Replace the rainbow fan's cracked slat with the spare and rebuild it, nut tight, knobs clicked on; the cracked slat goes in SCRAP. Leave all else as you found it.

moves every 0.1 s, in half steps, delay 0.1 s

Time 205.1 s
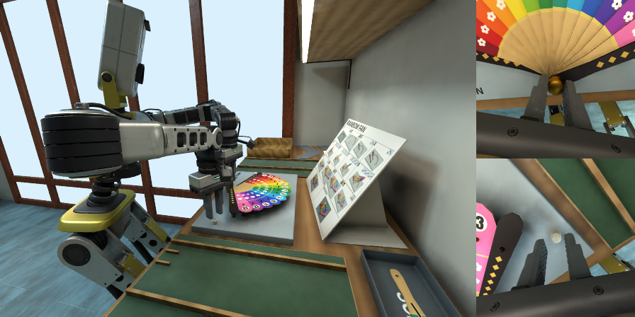C516 R483585385500600500430501429024e452519320 L492581437500600500440500420019e472522506

L500500500500522500500
hold
hold
L500500500500516500500
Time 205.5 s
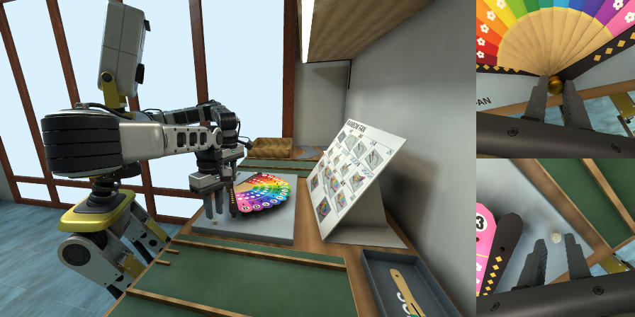C516 R483585385500600500430501429024e452519320 L492581437500600500433500426019e472522506

L500500500500532500500
L500500500500540500500
L500500500500538500500
L500500500500524500500
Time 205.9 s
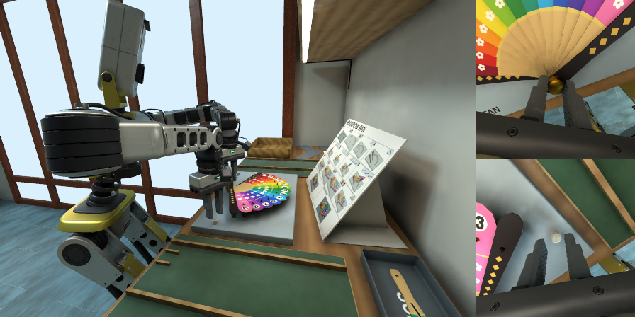C516 R483585385500600500430501429024e452519320 L492581437500600500417500445020e472523506

hold
hold
L500500500500500500512
hold
